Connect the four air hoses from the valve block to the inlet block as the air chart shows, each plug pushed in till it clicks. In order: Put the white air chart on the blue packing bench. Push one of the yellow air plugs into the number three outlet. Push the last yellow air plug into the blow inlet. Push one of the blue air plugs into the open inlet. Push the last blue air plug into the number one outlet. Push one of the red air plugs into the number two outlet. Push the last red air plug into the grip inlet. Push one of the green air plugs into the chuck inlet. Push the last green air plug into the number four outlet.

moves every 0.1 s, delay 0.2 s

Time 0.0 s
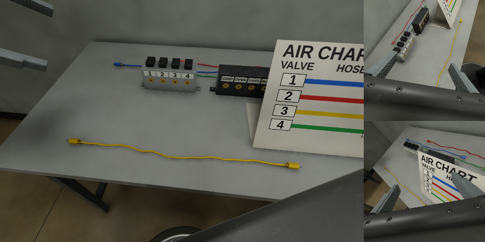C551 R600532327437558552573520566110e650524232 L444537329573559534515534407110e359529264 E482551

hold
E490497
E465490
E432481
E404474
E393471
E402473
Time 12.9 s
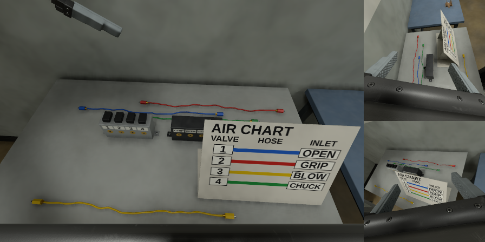C555 R619537297451562561585520548110e646522194 L477536343580559510486534407110e376528308 E500555

R475533520492482497500
R476532518492482497477
R476531516492482498500
R477530515492482498491
R478529515493482498500
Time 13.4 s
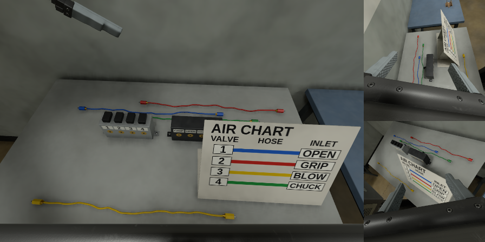C555 R607553306440572535568524569087e654518216 L477536343580559510486534407110e376528308 E500555

R479528514493483499490
R479528513493484499500
R479528513493484499500e491476548
R478529514493484500490e486472552
R475531514493483500500
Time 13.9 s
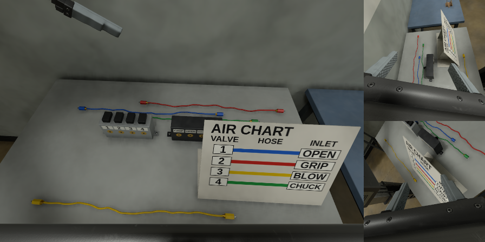C555 R597567313435576507547532582068e654511241 L477536343580559510486534407110e376528308 E500555

R473534516493483501497 L499500500
R471538517493482501500
R469539516493482502500
R469539513493483502500
R472534509494486501500 L500500500
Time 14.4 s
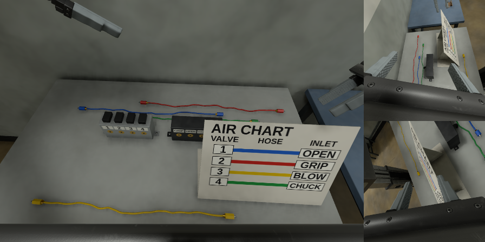C555 R585582320436575481523542588055e646504266 L477536343580559510486534407110e376528308 E500555

R480525505496490501500
R488515502497494501500
R495506500
R499502500500499500500
hold
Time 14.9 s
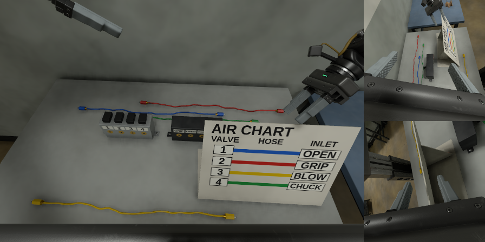C555 R575595323440571462505550586055e634506291 L477536343580559510486534407110e376528307 E500555

R500500500
hold
hold
R498503498500500500503
R495507496500500500493
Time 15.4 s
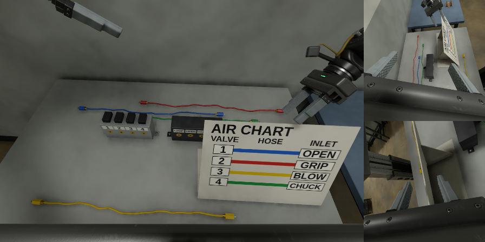C555 R575595323440571462505550586055e634506292 L477536343580559509486534407110e376528308 E500555

R489512493
R485516491500500500485
R484519490
R485518491500501500497
R488514492
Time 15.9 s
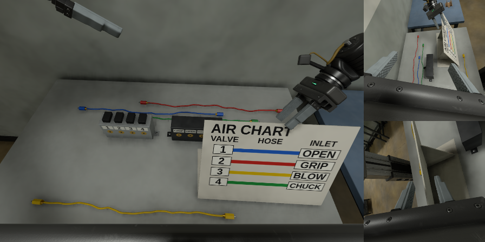C555 R570601320440571462505550586043e633509294 L477536343580559510486534407110e376528308 E500555

R491510494
hold
hold
hold
R500500499500500500460
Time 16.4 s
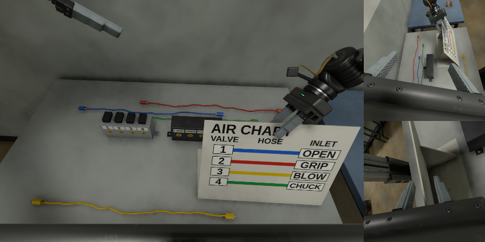C555 R566606318440571463506550586040e633512296 L477536343580559509486534407110e376528308 E500555

hold
hold
R500500500
hold
hold
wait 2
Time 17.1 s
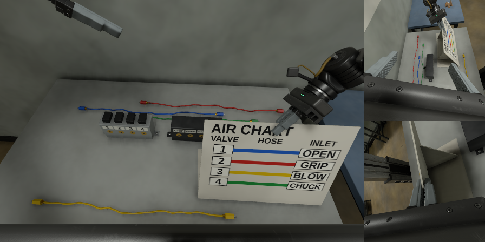C555 R566606317440571463505550586003e633512296 L477536343580559510486534407110e376528308 E500555

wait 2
R504496498500500499500
R510491496
R524487494
R538485492
R550487493
R556490493
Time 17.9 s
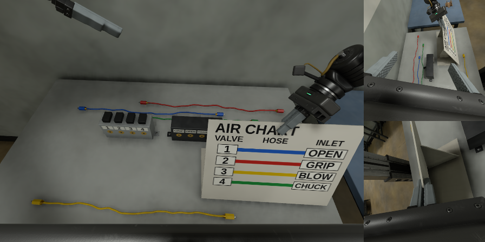C555 R572603316441571463506550587003e637509290 L477536343580559509486534407110e376528307 E500555

R559493494
R559495494499499500500
R559496493
R559497492
R558497492
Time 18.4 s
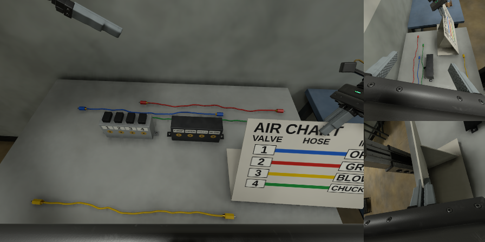C555 R599599313440571462505550587003e639504282 L477536343580559509486534407110e375528308 E500555

R559497491
R559498490
R559498489
R558499489
R558500489
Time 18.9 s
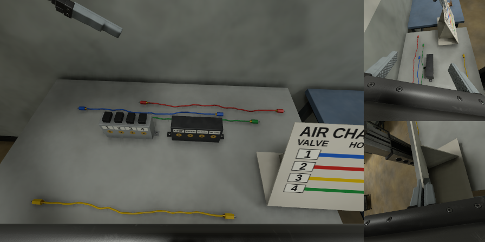C555 R627598309440571463505550587003e637503284 L477536343580559510486534407110e376528308 E500555

R554505489
R549509490
R536511492
R523510494
R510509497
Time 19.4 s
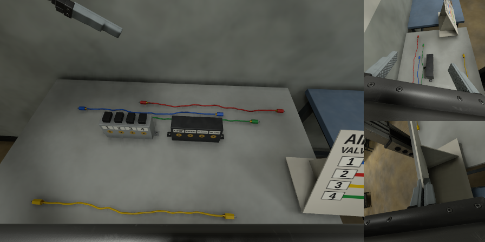C555 R653600304440571462504550587003e638513290 L477536343580559510486534407110e375528308 E500555

R503508499
R500508500
R500508500
R500506500
hold
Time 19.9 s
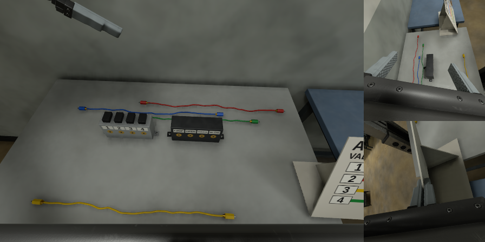C555 R657605303441571462505550587003e640517291 L477536343580559510486534407110e376528308 E500555

hold
hold
R499500499500500499537
hold
hold
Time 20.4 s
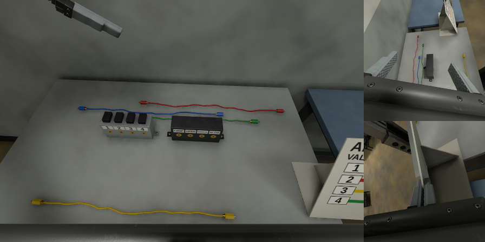C555 R657606303440571462504550586005e641518291 L477536343580559509486534407110e376528308 E500555

hold
hold
hold
R501499501
R504495503
R509489506
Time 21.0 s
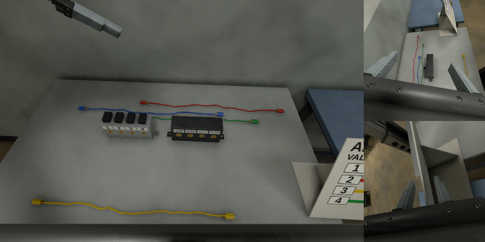C555 R657606303441571462505550586040e640518291 L477536343580559509486534407110e376528308 E500555

R518478511500500500505e500503501
R525468515500500500503e502506500
R524461515
R518460511
R511467507
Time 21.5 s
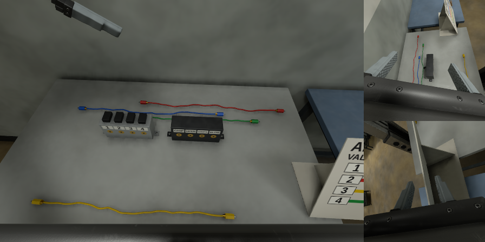C555 R665594309441571462505550586043e640519291 L477536343580559510486534407110e376528308 E500555

R506476504e501497496
R502487501e502498496
Re502499497
hold
hold
